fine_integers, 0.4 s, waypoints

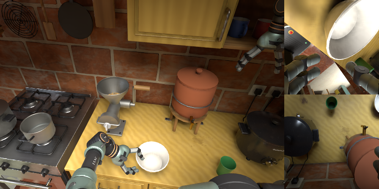R 623 2 539, 0 0 -100, 0 100 0, 126, tips 0 -75 146, 12 74 147, -12 74 147. L 375 446 119, 14 -66 -73, 73 -43 53, 39, tips 0 30 145, 12 -25 146, -12 -25 146. Camera -41 393 874, 77 9 -63, 14 -99 3
62303,245,53915,-20,-31388,36,12610,0,-7487,14559,1151,7361,14675,-1151,7361,14675,37547,44616,11880,21723,10351,-2185,3852,0,3048,14516,1151,-2514,14607,-1152,-2514,14607

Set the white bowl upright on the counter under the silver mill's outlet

62316,259,53923,-18,-31402,18,12610,0,-7487,14559,1152,7360,14675,-1151,7360,14675,38424,43530,9053,21713,10355,-2190,2483,0,2248,14453,1151,-1985,14568,-1152,-1985,14568
